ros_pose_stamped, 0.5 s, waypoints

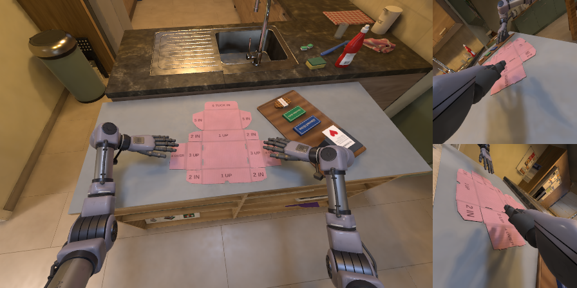R 574 -290 861, 12 17 -98, 59 78 21, 29, tips 55 104 74, 30 143 97, 5 153 102, -20 145 97, -44 119 89. L 596 268 859, 4 -21 -98, -22 95 -21, 30, tips 56 -104 74, 30 -143 97, 5 -154 102, -20 -145 98, -44 -119 89. Base. Head 0 58. Camera 229 0 1550, 53 0 -85, 0 -100 0
right_pose: {position: {x: 0.5739, y: -0.2899, z: 0.8609}, orientation: {x: 0.314, y: 0.943, z: 0.102, w: 0.029}}
right_gripper: {position: 0.0294}
right_thumb: {thumb_x: 0.0554, thumb_y: 0.1038, thumb_z: 0.0743}
right_index: {index_x: 0.0303, index_y: 0.1434, index_z: 0.0973}
right_middle: {middle_x: 0.0050, middle_y: 0.1529, middle_z: 0.1019}
right_ring: {ring_x: -0.0201, ring_y: 0.1449, ring_z: 0.0974}
right_little: {little_x: -0.0437, little_y: 0.1194, little_z: 0.0888}
left_pose: {position: {x: 0.5958, y: 0.2684, z: 0.8592}, orientation: {x: -0.113, y: 0.988, z: -0.106, w: 0.011}}
left_gripper: {position: 0.0299}
left_thumb: {thumb_x: 0.0560, thumb_y: -0.1037, thumb_z: 0.0743}
left_index: {index_x: 0.0303, index_y: -0.1433, index_z: 0.0973}
left_middle: {middle_x: 0.0050, middle_y: -0.1537, middle_z: 0.1016}
left_ring: {ring_x: -0.0201, ring_y: -0.1447, ring_z: 0.0977}
left_little: {little_x: -0.0437, little_y: -0.1194, little_z: 0.0888}
base: {forward: 0.0000, left: 0.0000, turn_left: 0.000}
head: {pan: 0.000, tilt: 1.013}

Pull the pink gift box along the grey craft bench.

right_pose: {position: {x: 0.5828, y: -0.2926, z: 0.8054}, orientation: {x: 0.318, y: 0.942, z: 0.099, w: 0.033}}
right_gripper: {position: 0.0298}
right_index: {index_x: 0.0297, index_y: 0.1430, index_z: 0.0972}
right_middle: {middle_x: 0.0050, middle_y: 0.1527, middle_z: 0.1022}
right_ring: {ring_x: -0.0200, ring_y: 0.1450, ring_z: 0.0974}
right_little: {little_x: -0.0443, little_y: 0.1220, little_z: 0.0854}
left_pose: {position: {x: 0.6042, y: 0.2654, z: 0.8043}, orientation: {x: -0.113, y: 0.988, z: -0.104, w: 0.013}}
left_gripper: {position: 0.0302}
left_thumb: {thumb_x: 0.0558, thumb_y: -0.1037, thumb_z: 0.0743}
left_index: {index_x: 0.0297, index_y: -0.1430, index_z: 0.0972}
left_middle: {middle_x: 0.0050, middle_y: -0.1534, middle_z: 0.1014}
left_ring: {ring_x: -0.0200, ring_y: -0.1441, ring_z: 0.0980}
left_little: {little_x: -0.0441, little_y: -0.1221, little_z: 0.0862}
base: {forward: -0.0002, left: 0.0001, turn_left: 0.000}
